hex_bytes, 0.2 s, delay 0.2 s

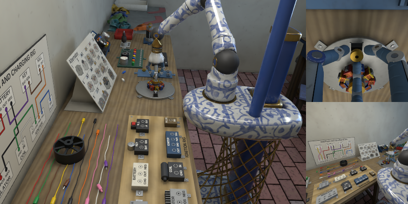R 52 692 1450, 2 100 1, 87 -1 -49, 32, tips 0 -24 147, 20 11 146, -21 12 147. Base. Camera 743, 3 52 86, 100 -5 0

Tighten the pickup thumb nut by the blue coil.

7F87FC8018277CF82CD788008678017C97E57FF8347D8801800800800
